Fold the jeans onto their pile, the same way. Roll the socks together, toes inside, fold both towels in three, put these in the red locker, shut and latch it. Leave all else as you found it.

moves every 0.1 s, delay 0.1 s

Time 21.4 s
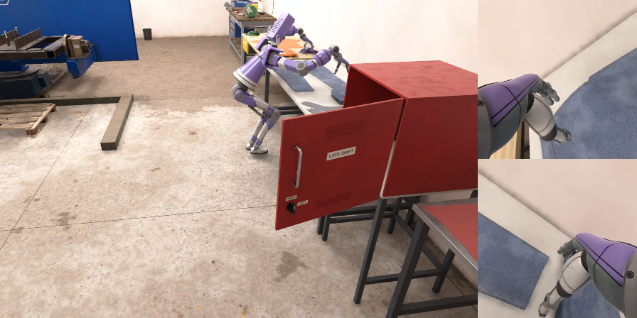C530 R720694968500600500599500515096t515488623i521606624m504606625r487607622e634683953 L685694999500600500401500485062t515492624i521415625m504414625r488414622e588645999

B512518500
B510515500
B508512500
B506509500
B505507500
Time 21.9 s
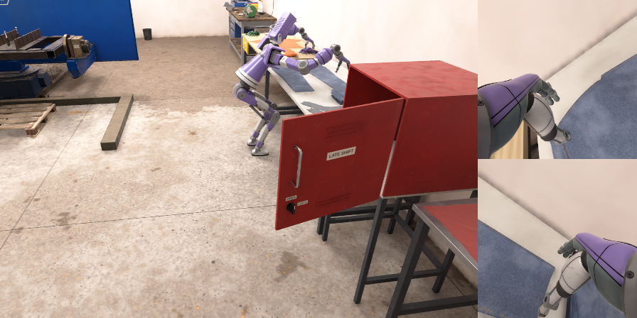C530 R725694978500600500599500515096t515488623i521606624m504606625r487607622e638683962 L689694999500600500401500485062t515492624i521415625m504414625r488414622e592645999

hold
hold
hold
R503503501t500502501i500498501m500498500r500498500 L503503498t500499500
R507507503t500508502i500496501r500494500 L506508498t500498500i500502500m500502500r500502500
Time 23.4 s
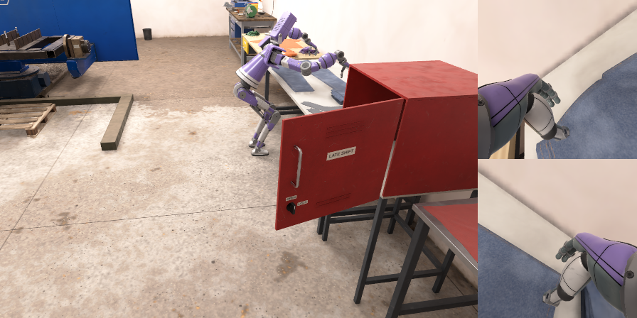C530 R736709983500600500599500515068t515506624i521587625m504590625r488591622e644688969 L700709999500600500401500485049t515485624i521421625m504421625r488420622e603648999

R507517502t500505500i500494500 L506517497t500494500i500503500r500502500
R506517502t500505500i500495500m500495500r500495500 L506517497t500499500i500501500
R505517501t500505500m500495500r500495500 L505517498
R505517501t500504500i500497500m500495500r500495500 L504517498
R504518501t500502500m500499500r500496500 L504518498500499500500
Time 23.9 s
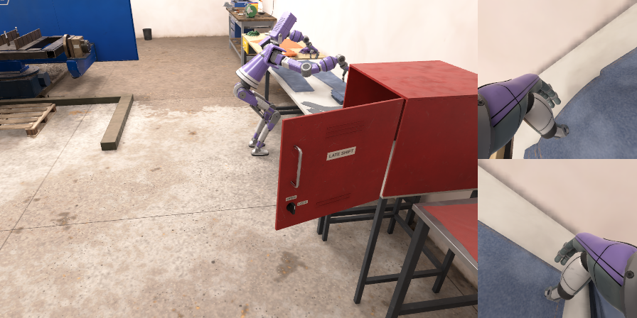C530 R739719984500600500599500515052t515514624i521579625m504581625r488582622e645692972 L703718999500600500401500485045t515483624i521423625m504422625r488422622e607652999

R504518501t500513498i500492499m500497499r500497500 L504518498
R503514500t500501500i500499500m500498500 L503515499
R502511500t500507500i500496500m500496500 L501510499
Rt500495501i500503501m500499501 L500505500
L500502500
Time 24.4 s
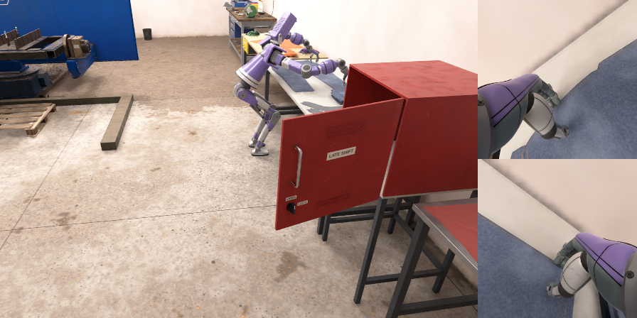C530 R741726984500600500599500515040t515521624i521574625m504577625r488578622e646694973 L704726999500600500401500484046t515483624i521423625m504422625r488422622e610654999

hold
hold
hold
R500502500 L500501500
R500503500 L500503500
R500504500 L500504500
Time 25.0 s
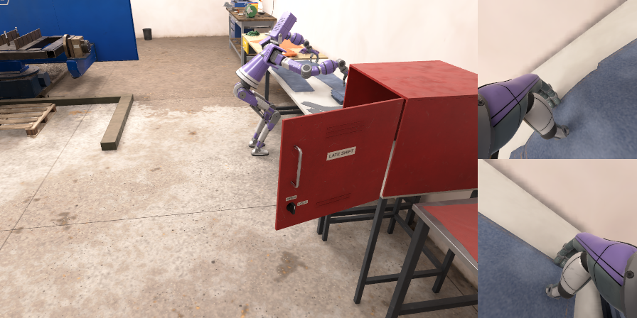C530 R741727984500600500599500515046t515516624i521577626m504578626r488578622e645695973 L704726999500600500401500484046t515483624i521423625m504422625r488422622e610654999

R500504500 L500504500
R500504500 L500503500
R500503500 L500503500
R500503500 L500503500
R500503500 L500504500
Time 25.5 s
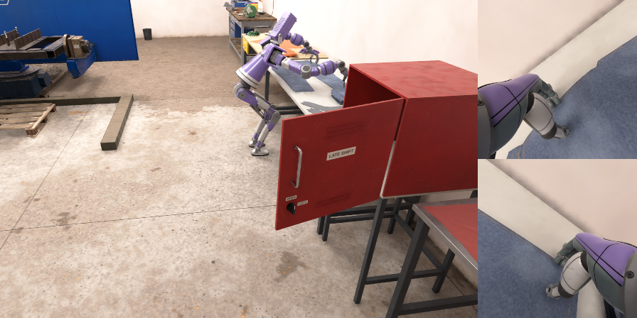C530 R741728984500600500599500515046t515516624i521577626m504578626r488578622e645695973 L704728999500600500401500484046t515483624i521423625m504422625r488422622e610655999

R500504500 L500504500
Rm500500499 L500505500
R500504500
hold
Rm500499500
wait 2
R500504500500500501500 L500504500500500501500
R501504500499500503500m500500501 L500504500500500503500
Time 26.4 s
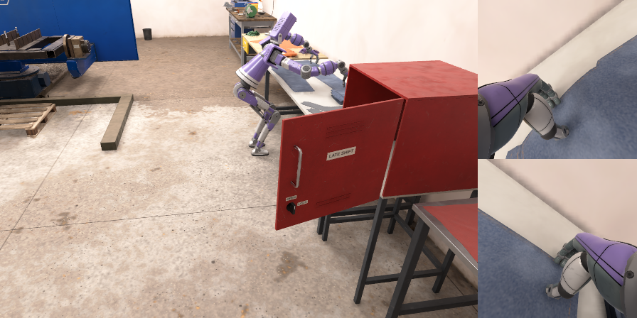C530 R741729984500600500599500515045t515517624i521577626m504577625r488578622e645695973 L704728999499600500401499484046t515483624i521423625m504422625r488422622e611655999

R501504500499500503500 L500504501500500503500t501501500
hold
R500505500
Rt499500500m499501500
R499505500t500504500i500497500m500499500r500495500 L499505500t500499500r500504500
R498505500t501515498i500492499m500496500r500493500 L498505500t501485498i500508499m500504499r500506500
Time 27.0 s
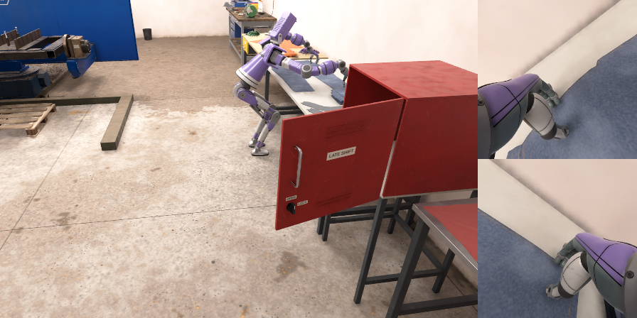C530 R741729984498600500599502515045t515517624i521576625m504576625r488577622e646695974 L704728999498600500401498484046t515484624i521423625m504422625r488423622e612655999

R497505499t502529493i500484497m500492499r500494500 L497505500t502470492i499517497m500509498
R497504499t504541484i500476493m500487497r500495500 L497504500t504457483i499526493m500514496r500504500
R497504499t504533485i500479493m500487496r500494500 L497504500t504465484i499522493m500514497r500505500
R497503499500500501500t501513495i500489497m500491499r500492500 L497502500t502483493i500513496m500510498r500508500
R497503499t500504500i499492498m500496500r500493500 L497503500t501492498i500511498m500504501r500508500
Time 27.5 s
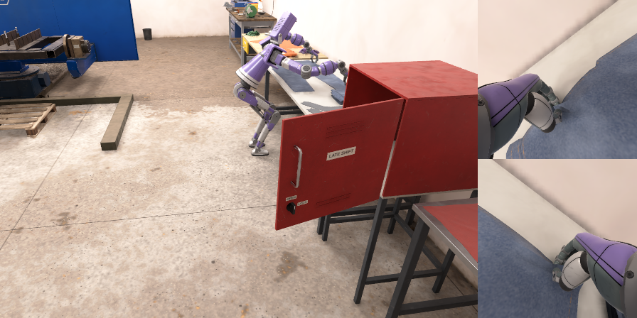C530 R740729984498600499599502515000t517547617i521560623m504562622r488566622e645695973 L703729999497600500401497484000t517452617i520439623m504438622r488432622e611655999

R498504499t499497503i499495500m500498501r500494500 L497504501t500498501i500509499r500507500
R498505499t499496503m500499501r500497500 L497504500t500502502i500507499m500501501r500505500
R497505499t499491504i500499500m500501501r500501500 L496505500t499504503i500505499m500501501r500504500
R497505498t498484505i500504502m500502502r500503500 L496505500t499505503i500504499
R497505498t498484505m500503502 L496505500t499509504i500501500m500499501r500499500
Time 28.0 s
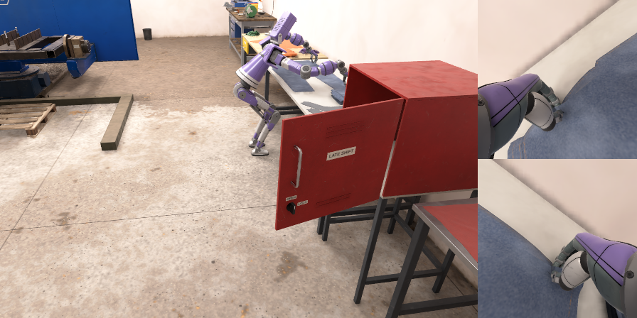C530 R739729984498600500599502516008t516538622i521560624m504562624r488563622e644696972 L702729999498600500401498484002t516456620i521440624m504439624r488441622e610654999

R496505499t499494502i500504501m500502501r500497500 Lt499509504i500498501r499500500
Rt501510498i500496499m500498500r500495500 L496505500t500499500i500503499m500501500r500502500
R497506498t502526490i500487495m500493497 L496505500t502484494i500510497m500505499
R497505498t505537481i499479491m501489495 L496505501t504471485i499517493m500509496
R497504498t505533480i499480491m501490496r500498500 L496504501t505468481i499520491m500510496
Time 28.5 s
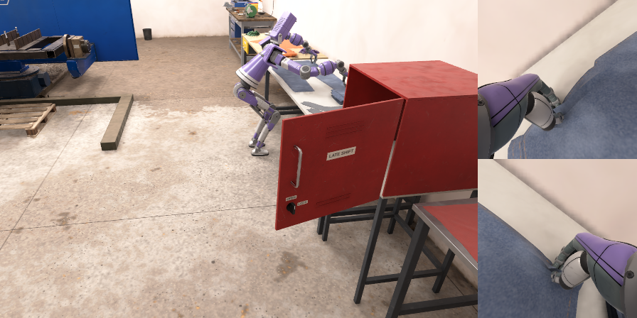C530 R737729984498600500599502516000t516544621i520558624m504560623r488559622e643696971 L701729999498600500401498484001t516457621i521441624m504441624r488442622e609654999

R497504499 L496504501t505468480i499522490m501510495r500501500
R497504499m500489496 L496505501
R497504498t506531480i501478490r500499500 L496505500i498523490m501511496r500502500
Rt506532480i501477490m500488495r500498500 Lt503471482m500509496
L498504500t503471482i494523490m500509496r500502500
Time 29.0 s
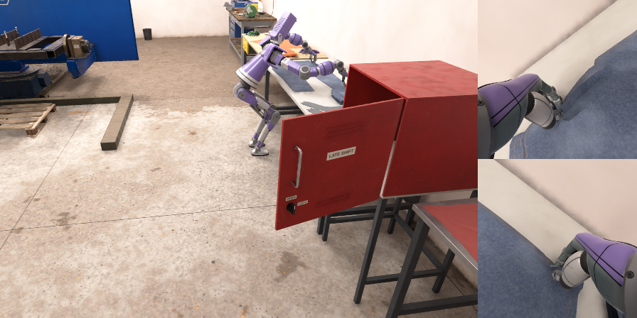C530 R736729984498600500599502516000t515545621i518559624m504560624r488557622e642696970 L700729999498600500401498484000t517452620i525440625m505444623r488444622e607653999

R499505498m501488495 Li495524489m500510496
Lt504471481i495525489
Lt504470481r500501500
Lr500501500
Li497526488m501510495r500502500
Lt505469480m501511495
Li497527488
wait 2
Lt505468479i497527487m501511495r500501500
R499501499 L498502501
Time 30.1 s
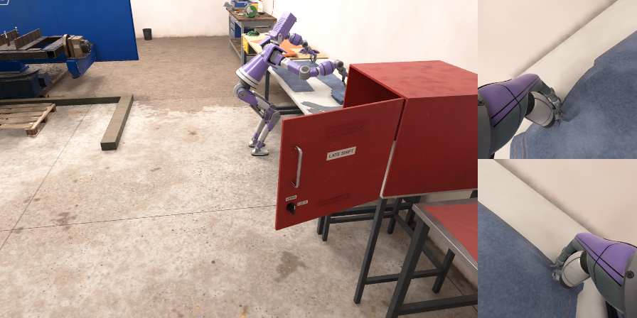C530 R736729984498600500599502516000t515545621i519559624m504560624r488556622e642696969 L700728999498600500401498484000t516452621i522440626m504445624r488447622e607653999

R499494499 L498496501500500501500
R499485498500500500500r500499500 L497488502500500500500
R497476497500500499500t506532480i501476489m500487495 L496479501
R495472497 L495475501500500499500
R495473498500500499500 L494475501500500498500
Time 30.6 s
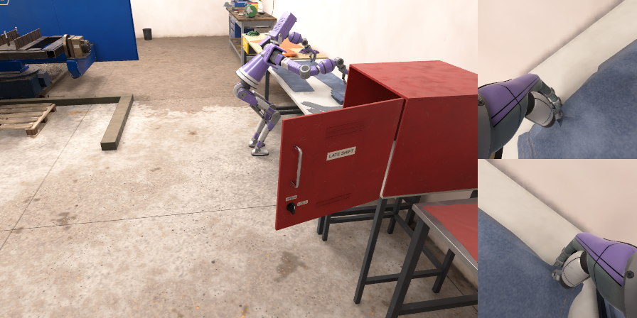C530 R735720983498600500599502516000t516545621i519559624m503558625r488555622e642693968 L698721999498600499401498484000t516452621i523440626m504445624r488448622e604650999

R494474498500500498500t506533479r500499500 L493476501501500498500
R490474497500500497500i500475489 L490476500501500497500
R487474496501500496500m502489495 L488475499501500496500
R485474497501500496500m502489495r500499500 L486475498500500496500
R483476496501500496500t504532480i499473488 L484477498500500497500
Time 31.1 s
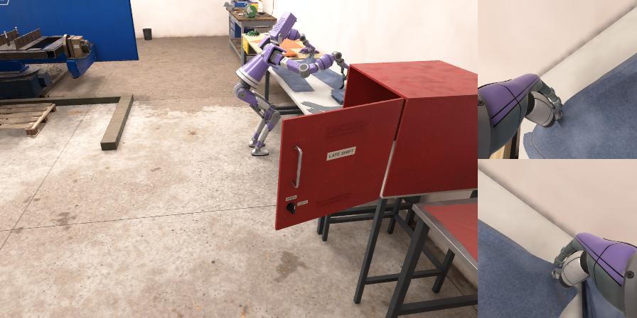C530 R730707982504600500599496516000t518547621i521560625m504555624r488554622e638690963 L693708999504600501401504484000t516452621i523440626m504445624r488448622e594646999

R482478496501500497500 L483478498501500497500
R481479496501500497500i499473487m501489495r500499500 L481478498501500497500
R480480496500500496500t504533479i499472487r500498500 L481479498501500496500
R479482496501500496500 L480481498501500496500i497528487
R478482495501500497500m501489494 L479481498500500496500
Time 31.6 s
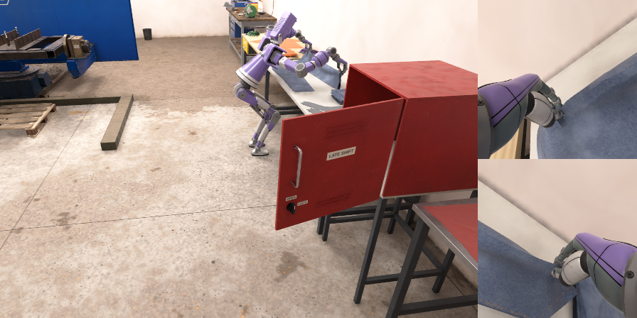C530 R720696980511599501598489516000t519548621i522560626m504553624r488552622e629687956 L683697999511599502402511485000t516452621i522440626m504445624r488448622e579648999

R477483494501500497500i497471486m501491495e476487483 L478482497500500497500
R475484494501500496500e472486482 L476483497501500497500m501511494
R473486494501500496500 L476485497501500496500
R473489495501500496500 L476487498501500496500
R473492495501500496500 L475489497501500497500
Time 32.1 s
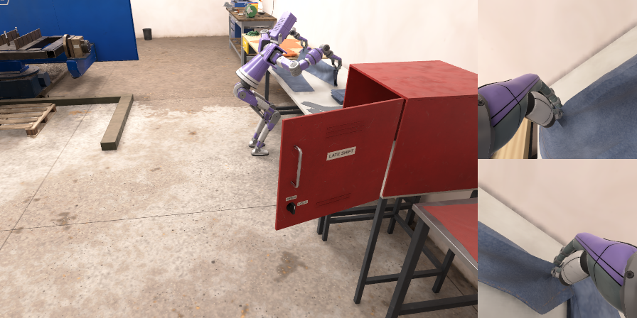C530 R707688978518598503597482516000t519548621i522561626m504551623r488552622e614680947 L671689999518598503403519485000t516452621i522440626m505445624r488448622e566663999

R473495495501500497500 L476491496501500497500
R473496494501500496500 L476493495501501496500e512574498
R473496495501500496500 L476494497501500496500e510560494
R472497495501500496500 L475495498501499497500e506541492
R471498494501500496500 L474495497501499497500e501532492
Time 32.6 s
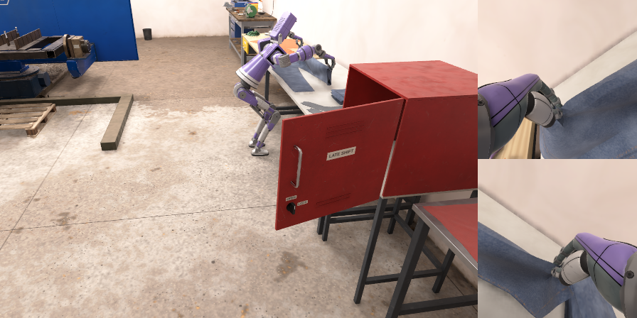C530 R693687976525597503595475516000t519548621i522561626m504551623r488552622e589661943 L659686999526597504405526485000t516452621i522440626m505445624r488448622e570696999

R474498494501501497500 L477496498501500497500
R480499496501501498500 L482498499500500498500
R488499497501500498500 L489499500500500499500
R495500498 L495499500
hold
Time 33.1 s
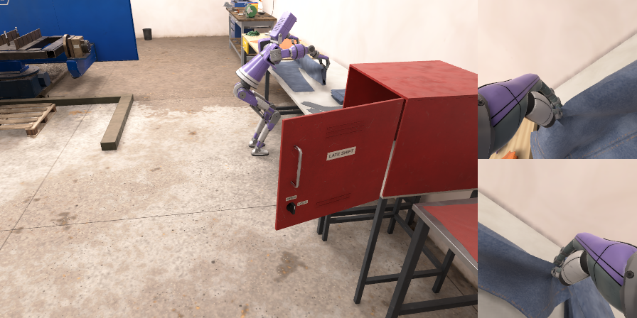C530 R684686974530595504594470515000t519548621i522561626m504551623r488552622e576654945 L651685999530595504406530486000t516452621i522440626m505445624r488448622e569704999

hold
R500499499
hold
hold
hold
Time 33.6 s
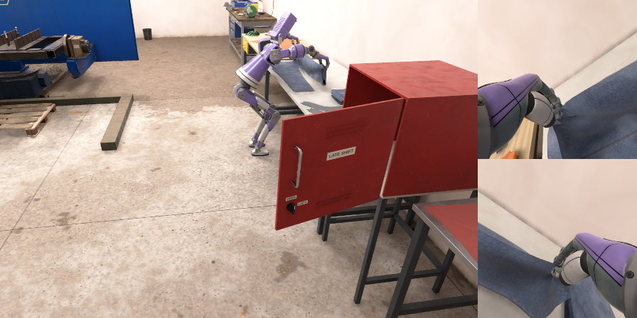C530 R684686974529595505594470515000t519548621i522561626m504551623r488552622e576654945 L651685999529596504406530486000t516452621i522439626m505445624r488448622e569704999

hold
hold
hold
hold
hold
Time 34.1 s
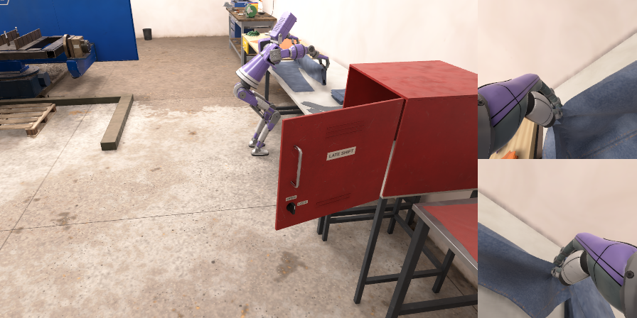C530 R684686974529595505594470515000t519548621i522561626m504551623r488552622e576654945 L651685999529596504406530486000t516452621i522439626m505445624r488448622e569704999

hold
hold
hold
hold
hold
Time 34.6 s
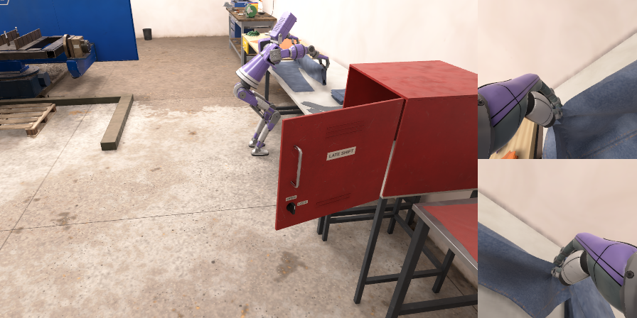C530 R684686974529595505594470515000t519548621i522561626m504551623r488552622e576654945 L651685999529596504406530486000t516452621i522439626m505445624r488448622e569704999

hold
hold
hold
hold
hold
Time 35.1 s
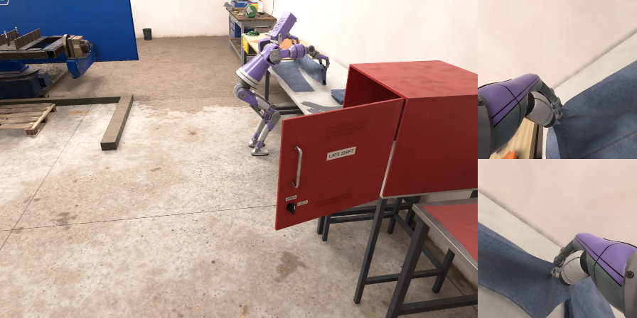C530 R684686974529595505594470515000t519548621i522561626m504551623r488552622e576654945 L651685999529596504406530486000t516452621i522439626m505445624r488448622e569704999

hold
hold
hold
hold
hold
hold
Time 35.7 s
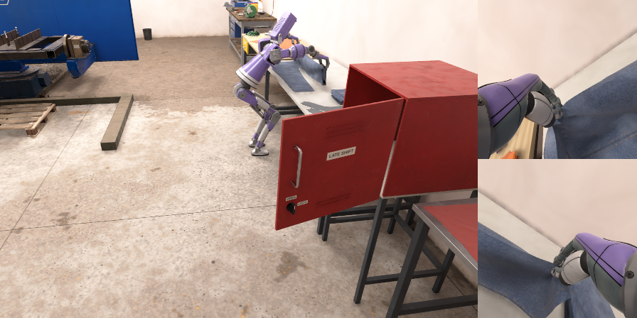C530 R684686974529595505594470515000t519548621i522561626m504551623r488552622e576654945 L651685999529596504406530486000t516452621i522439626m505445624r488448622e569704999

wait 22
L500499501
R501499499 L501499501 B499500500
R502499499
R502500499 L502499502 B498500500
R503500499 L503499502 B497500500
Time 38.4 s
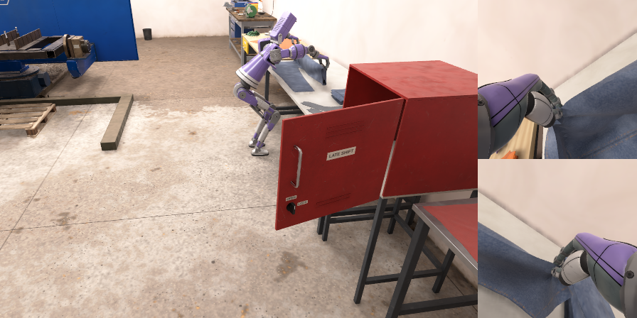C530 R684686974529595505594470515000t519548621i522561626m504551623r488552622e576654945 L651685999529596504406530486000t516452621i522440626m505445624r488448622e569704999

R503499500 L503499501 B497500500
R503499500 L502498501 B497500500
R505500500 L504499502 B496500500
R505500499 L505499502 B496500500
R505499499 L504498502 B495500500
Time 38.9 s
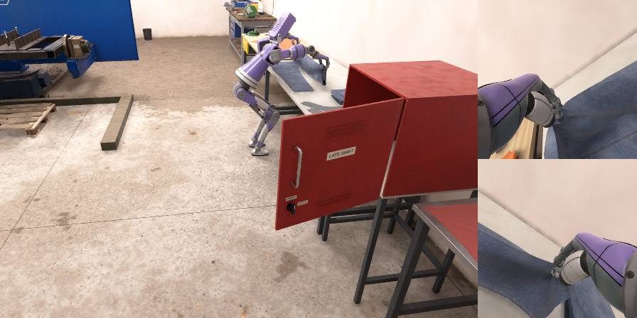C530 R684686974529596505594470515000t519548621i522561626m504551623r488552622e577655944 L652685999529596504406529485000t516452621i522440626m505445624r488448622e567702999

R506499500 L505498502 B495500500
R506499500 L505499502 B494500501
R506499499 L506499502 B494500501
R506499500 L506499501 B494500500
R507499500 L506499502 B494500500
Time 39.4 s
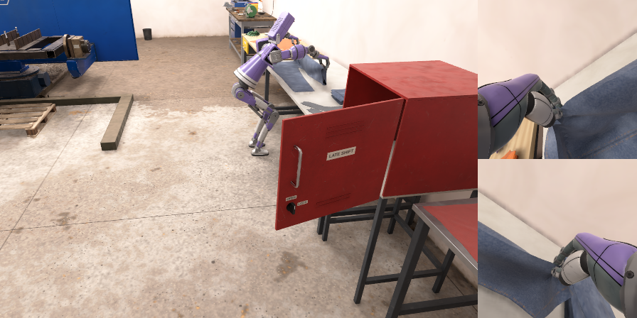C530 R684686974529596505594470515000t519548621i522561626m504551623r488552622e577657943 L651685999529596504406530485000t516452621i522440626m505445624r488448622e564700999

R507500500 L507499502 B493500500
R507500500 L507498502 B493500500
R507499500 L507498502 B493500500
R508499500 L508499502 B493500500
R508500500 L508499502 B492500500
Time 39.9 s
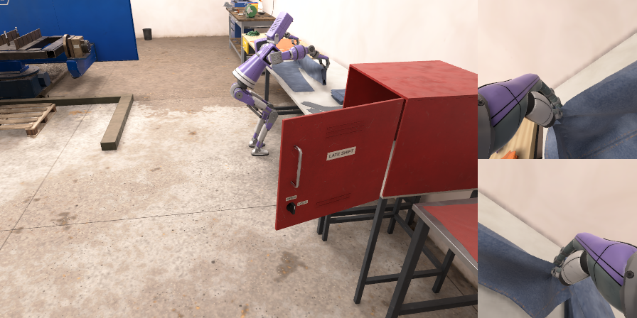C530 R684686974529596505594470515000t519548621i522561626m504551623r488552622e578659942 L652685999529596504406529485000t516452621i522440626m505445624r488448622e561696999

R508499500 L507499502 B492500500
R508499500 L507498502 B492500500
R508499500 L508499502 B492500500
R508500500 L508498502 B492500501
R507500500 L507498502 B493500501
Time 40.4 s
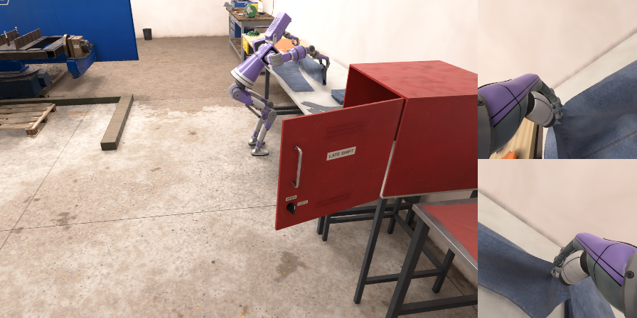C530 R684686974529596505594470515000t519548621i522561626m504551623r488552622e579663941 L651685999529596504406529485000t516452621i522440626m505445624r488448622e556691999

R508499500 L508498502 B493500500
R509499500 L509499502 B492500500
R508499500 L508499502 B492500500
R507499500 L507498502 B492500500
R507500500 L507499502 B493501500
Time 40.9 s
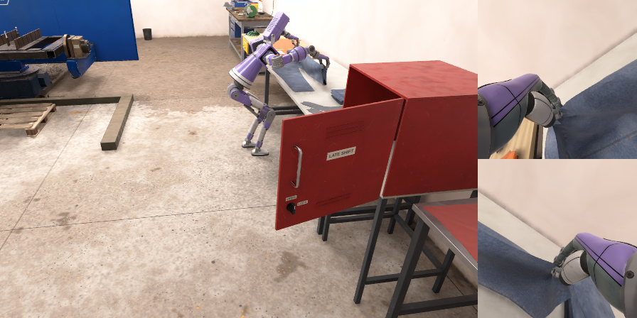C530 R684686974529595505594470515000t519548621i522561626m504551623r488552622e581667940 L651685999529596505406529485000t516452621i522440626m505445624r488448622e552685999

R507500501 L507499502 B493501500
R507499501 L507499503 B493500500
R506499500 L507498503 B493500500
R506500499 L506497501e502495501 B494500501
R506500501 L506498502e507504500 B495500501
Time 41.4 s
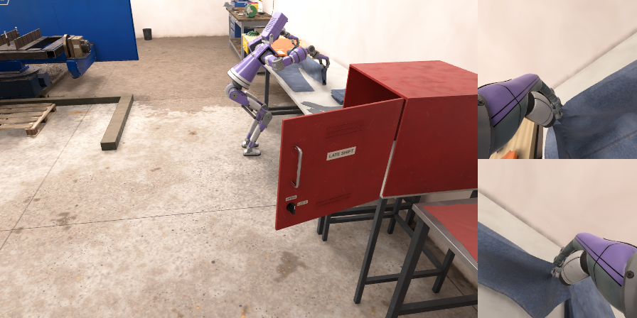C530 R684686974529595505594470515000t519548621i522561626m504551623r488552622e582672940 L651685999529596505406530485000t516452621i522440626m505445624r488448622e548679999

R506500501 L506499503 B495500500
R505498499 L506499502 B495500500
R504499500 L504499501 B495500500
R504499500 L504499501 B495500500
R504500500 L504499502 B496500500
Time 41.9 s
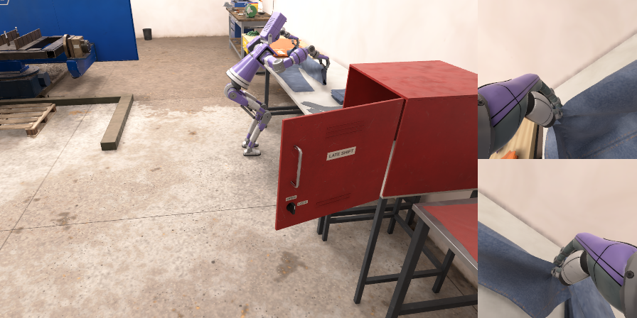C530 R684686975529595505594470516000t519548621i522561626m504551623r488552622e584676941 L651685999529596504406530485000t516452621i522440626m505445624r488448622e551683999

R503500500 L504499502 B497500500
R503500500 L503499501 B497500500
R503499500 L502499501 B497500500
L501499502
R501499499 L501499502 B499500500
